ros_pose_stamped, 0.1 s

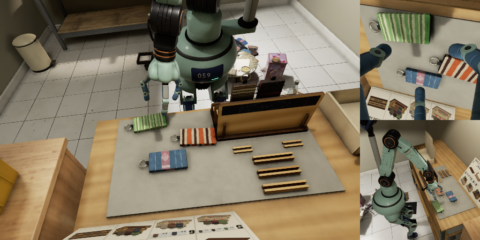R 346 -199 125, 17 -20 -97, 42 90 -11, 90, tips 0 -53 147, 46 26 146, -46 26 147. Base. Camera 845 -143 612, -65 -1 -76, 9 99 -8
pose: {position: {x: 0.3464, y: -0.1985, z: 0.1248}, orientation: {x: 0.211, y: 0.969, z: -0.081, w: 0.103}}
gripper: {position: 0.0899}
thumb: {thumb_x: 0.0000, thumb_y: -0.0529, thumb_z: 0.1468}
index: {index_x: 0.0460, index_y: 0.0263, index_z: 0.1464}
middle: {middle_x: -0.0459, middle_y: 0.0265, middle_z: 0.1466}
base: {forward: 0.0000, left: 0.0000, turn_left: 0.000}

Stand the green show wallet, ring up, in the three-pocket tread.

pose: {position: {x: 0.3473, y: -0.2519, z: 0.1009}, orientation: {x: 0.088, y: 0.985, z: -0.135, w: 0.064}}
gripper: {position: 0.0902}
thumb: {thumb_x: 0.0000, thumb_y: -0.0530, thumb_z: 0.1468}
index: {index_x: 0.0463, index_y: 0.0262, index_z: 0.1464}
middle: {middle_x: -0.0463, middle_y: 0.0266, middle_z: 0.1466}
base: {forward: -0.0001, left: 0.0001, turn_left: 0.000}
